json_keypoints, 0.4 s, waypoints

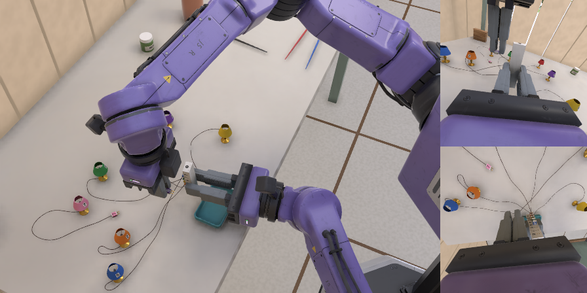R 547 -256 96, -9 -7 -99, -60 -79 11, 7. L 484 -260 71, 80 -59 -3, -59 -80 11, 19. Camera 590 196 774, -20 -58 -79, -94 33 -1
{"right": {"points": [557.5, -246.7, 215.6, 555.2, -244.9, 94.9, 539.3, -266.2, 97.9]}, "left": {"points": [387.5, -188.8, 74.8, 472.4, -275.8, 73.4, 495.4, -244.5, 69.0]}}

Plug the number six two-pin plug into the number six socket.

{"right": {"points": [535.5, -272.5, 218.9, 530.7, -272.0, 98.6, 518.5, -287.7, 100.7]}, "left": {"points": [387.4, -188.8, 74.4, 478.0, -268.2, 72.2, 489.8, -252.1, 70.0]}}
